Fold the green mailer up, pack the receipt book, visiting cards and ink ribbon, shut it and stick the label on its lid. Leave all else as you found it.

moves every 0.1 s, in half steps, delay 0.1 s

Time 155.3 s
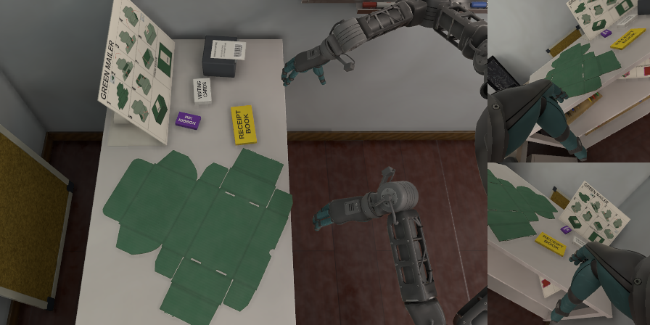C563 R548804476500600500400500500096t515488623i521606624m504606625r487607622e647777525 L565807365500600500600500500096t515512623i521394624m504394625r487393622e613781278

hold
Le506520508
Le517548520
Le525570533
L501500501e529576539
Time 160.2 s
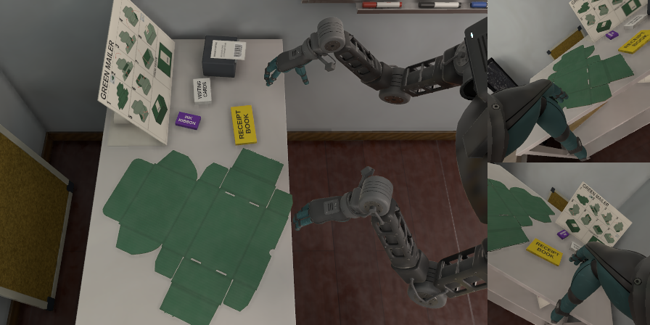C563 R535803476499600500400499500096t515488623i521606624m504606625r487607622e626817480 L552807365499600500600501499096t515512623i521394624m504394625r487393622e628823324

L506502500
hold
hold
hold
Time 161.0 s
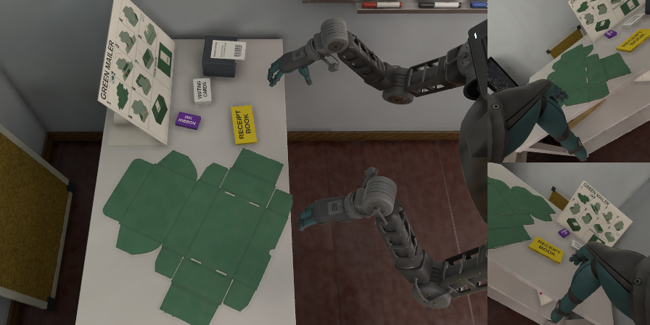C563 R537804476500600500400500500096t515488623i521606624m504606625r487607622e627817480 L554808365500600500600500499096t515512623i521394624m504394625r487393622e628823324

Lt524485503i501491496m500495499r500499500
Lt552455494i503480490m500483497r499490497
Lt557427475i505465476m500470490r497479491
Lt528413457i505469475m500463481r496475486
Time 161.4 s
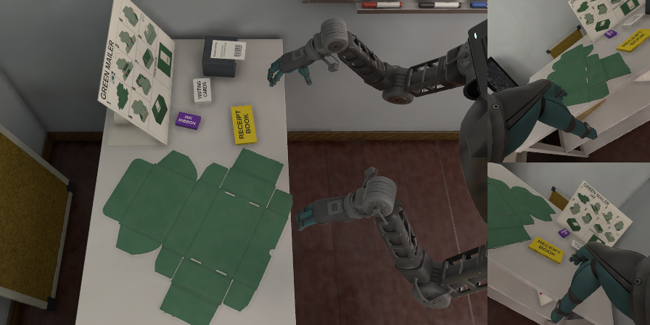C563 R538804476500600500400500500096t515488623i521606624m504606625r487607622e627817480 L554808365500600500600500499088t556485623i523381618m504382624r487387620e628823324

Lt492428459i503483484m500473482r496475482
Lr498485487
Lt483483491i500499498m501494494r499490490
Lt490493497
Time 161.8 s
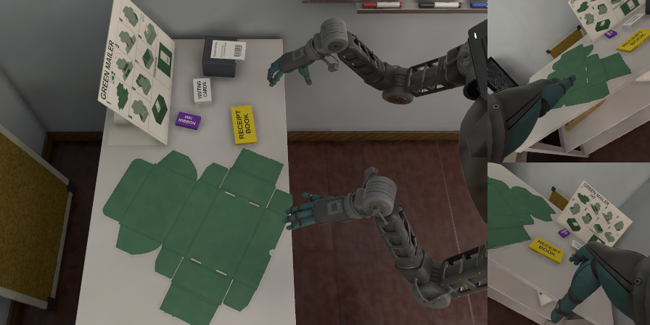C563 R538804476500600500400500500096t515488623i521606624m504606625r487607622e627817480 L554808365500600500600500499033t563401577i527357598m504349604r483358601e628823324

Rt501501500i500501500
Rt524515503i501509496m500505499r500501500
Rt552545494i502520490m500517497r499510496 Lt499499499
Rt557573475i505535476m500530490r498521491 Lt501500499
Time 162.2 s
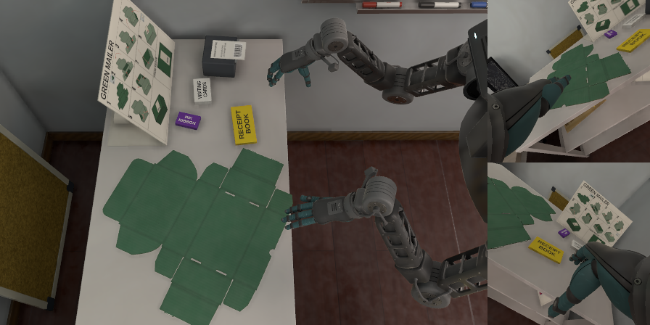C563 R538804476500600500400500500096t530496625i522609623m504610625r487608621e627817480 L554808365500600500600500499030t556397575i527357597m505346602r482355597e628823324

Rt528587457i505531475m500537481r496525487 Lt501500499
Rt493572458i503517484m501527482r496525482 Lt499500500
Rt480542475
Rt483517490i500501498m500506494r499510490
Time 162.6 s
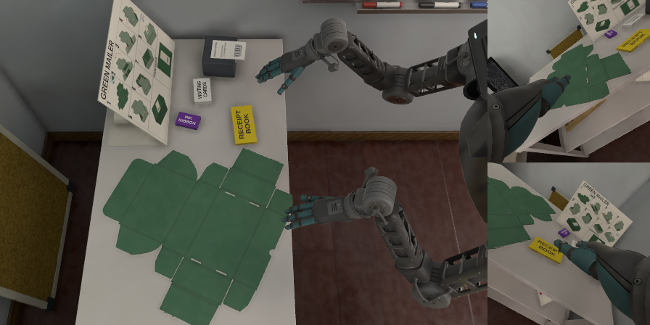C563 R537804476500600500400500500039t570592581i526643598m504650606r483638604e627817480 L554808365500600500600500499030t556396574i527357597m505346602r482355597e628823324

Rt490506498m500503497
R498506490499498501500t494503499 L490504496500502503500e496498486
R489520461499492507500 L461518484502508507500e488490444
R479536430498486511500 L432534471502514510500e490486424
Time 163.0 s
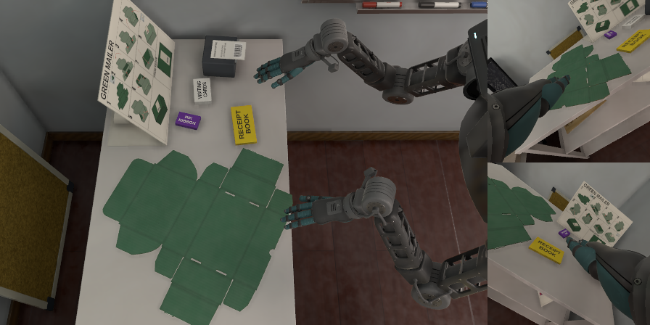C563 R537805475499600499400499499030t556603575i526643597m504654602r483645598e627817480 L553808365499600500600501498030t555396575i527357597m505346602r482355597e628823323

R474544412496482513500t500501499 L417540461502516513500e499488435
R474544412496482513500 L414540464504518514500
R476544419498482514500 L415542469505518515500
R476544419497482516500 L415542467505518515500
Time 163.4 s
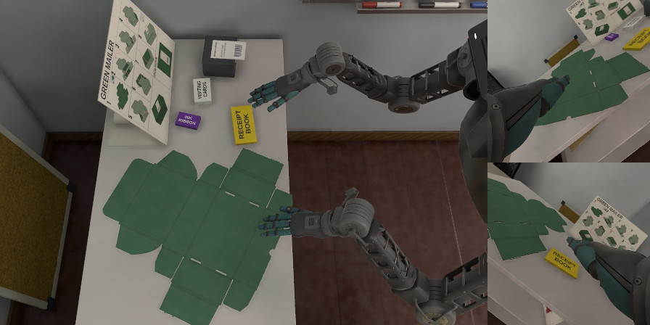C563 R532813458490599497401490487029t556604574i526643597m504654602r483645598e631821474 L536816358491600502599510487030t555396575i527357597m505346602r482355597e627821311

R475544414495482514500t501500500 L414542464505516515500
R475544414496482513500e512506492 L413540462505518515500
R474544418498482514500t499500500e509502505 L413540465502518515500
R474544421497482516500t497501500e505502497 L413542465502518515500
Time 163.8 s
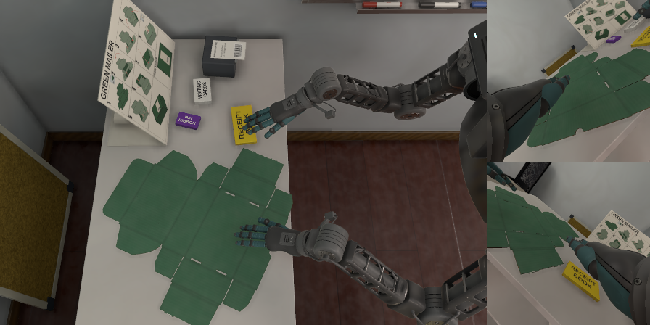C563 R526822440481598493405480475030t557603574i526643597m504654602r483645598e634823469 L519824351482598507595520475030t555396575i527357597m505346602r482355597e625819305

R474544418495484514500t496501500e505506480 L415542467505516515500
R475544414495484514500t499500500e494500495 L416542462505516515500
R475544414496482513500e489496503 L414540464504518517500
R478538429496484513500e489496498 L423536469504516514500
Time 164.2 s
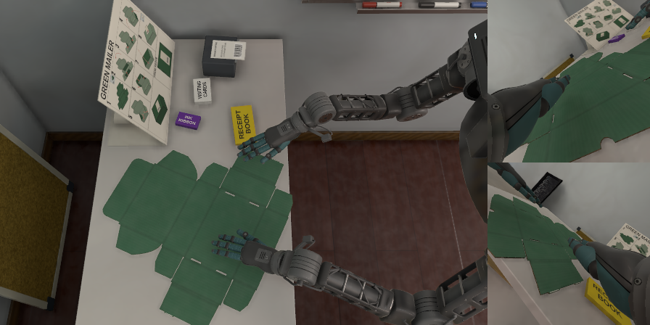C563 R521831423473595488411470465029t554604574i526643597m504654602r483645598e634824468 L502832344473596512589529465030t555396575i527357597m505346602r482355597e620815302

R486522458498490509500 L452522481
L484508491500502503500
hold
hold
